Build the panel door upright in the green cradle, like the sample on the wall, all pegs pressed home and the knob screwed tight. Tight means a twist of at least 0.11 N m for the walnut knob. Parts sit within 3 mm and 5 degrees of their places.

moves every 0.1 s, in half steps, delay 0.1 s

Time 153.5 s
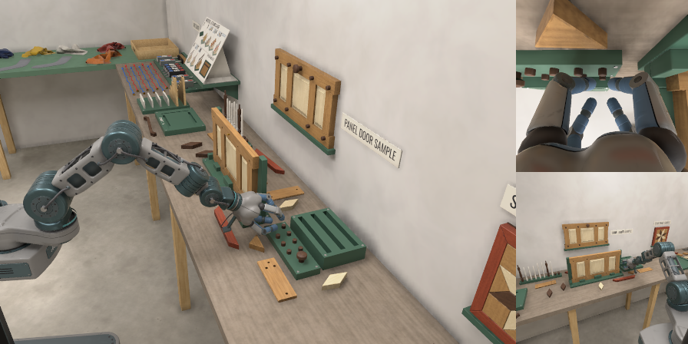C529 R511704540576557530512442581035t500473658i527500657m500527657r473500657e406622510

hold
R498500502
R500500502
hold
R500500500
hold
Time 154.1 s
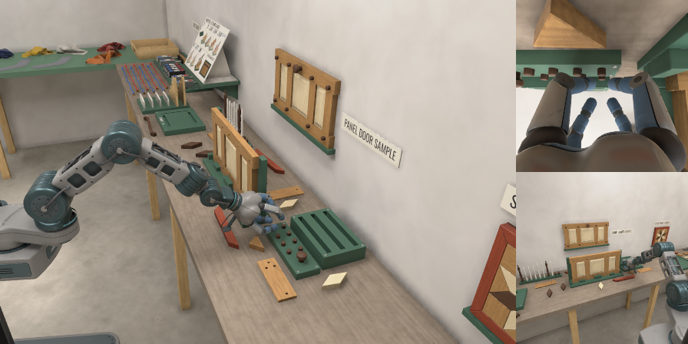C529 R511704541576557530512442581035t500473658i527500657m500527657r473500657e406622510

hold
R500512500
R502522500
R502524500
R500520500
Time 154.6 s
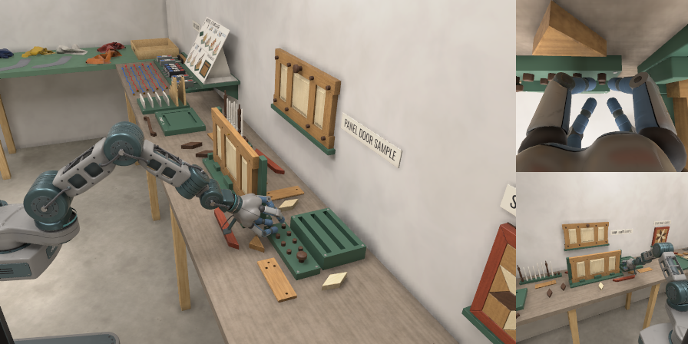C529 R511707541576557530512442581035t500473658i527500657m500527657r473500657e407623510

R500512500
hold
Rt500499500i501500501
hold
Rt500504500i496500501m500496500r505500500
Ri491500500
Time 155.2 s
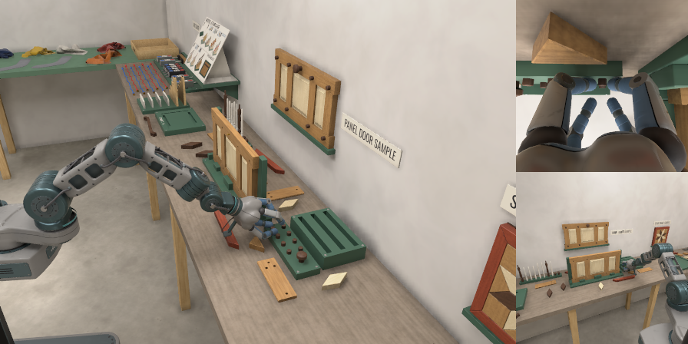C529 R511709541576557530512442581034t500474657i526500657m500527657r473500657e408625510

Rt500504500i496500500m500496500r505500500
Rt500504500i495500500m500496500r505500500
Rt500499500i501500500m500496500r505500500
Rm500496500r505500500
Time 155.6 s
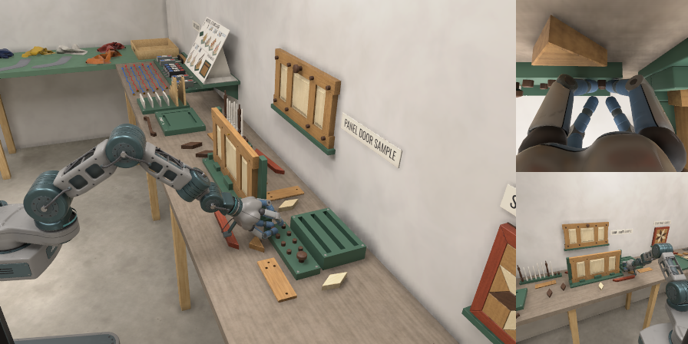C529 R511709541576557530512442581026t500478657i521500658m500523657r478500657e408625510

Rt500503499i495500498m500497499r503500498
Rt500509497i486500494m500490495r511500494
Rt500514494i478500489m500483490r517500490
Rt500514493i477500488m500482490r518500490
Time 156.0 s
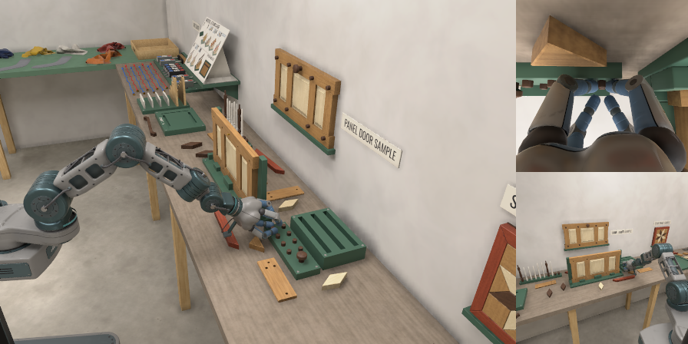C529 R511709541576558530512442581020t500479657i520500657m500518656r484500656e408625510

R500498500t500509496i485500493m500494497r505500497
Rt500505498i492500496m500501501r498500501
R500496500
R500486500i491500496
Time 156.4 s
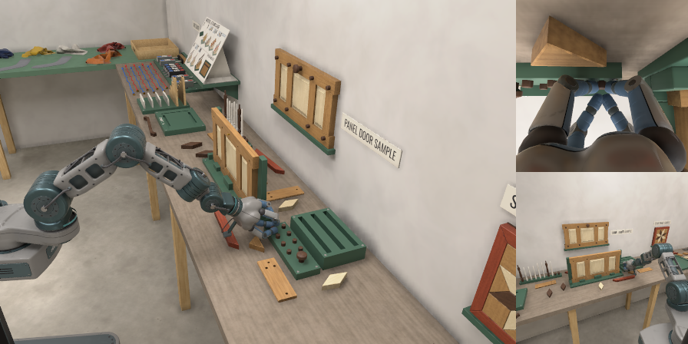C529 R511709541576557530512442581013t500480657i519500657m500511653r490500652e408625510

R500474500
R500466500
R498464500502500502500
R492464500508504506500
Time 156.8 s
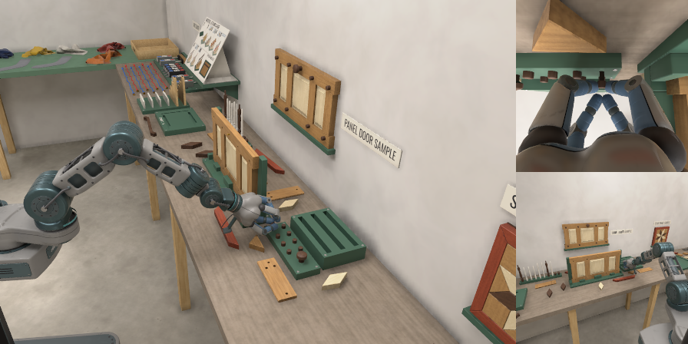C529 R511705541576557530512442581014t500480657i519500657m500513654r489500653e407622510

R480462502518512514500
R462466508532522528500
R446474515544530542500t500506497i489500495m500498499r502500499
R432488523549538553500t500508497i487500494m500496498r504500498
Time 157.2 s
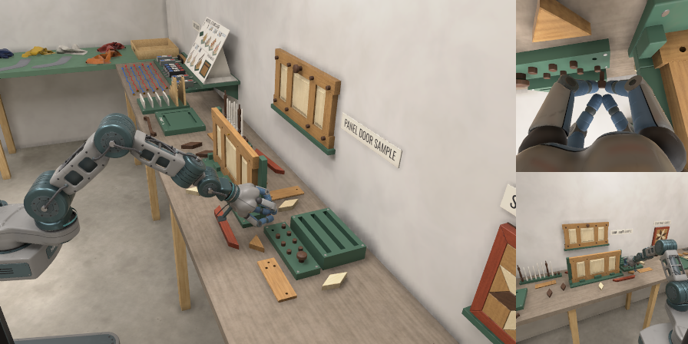C529 R507697542572562531526434571014t500480657i519500657m500513654r489500653e402616509

R422498531551546559500t500509496i485500492m500494496r506500497
R415506545547550561500t500511495i483500491m500492495r508500496
R413512557543552562500t500512494i481500490m500491494r509500495
R413516571539556562500t500514493i479500489m500489494r510500494
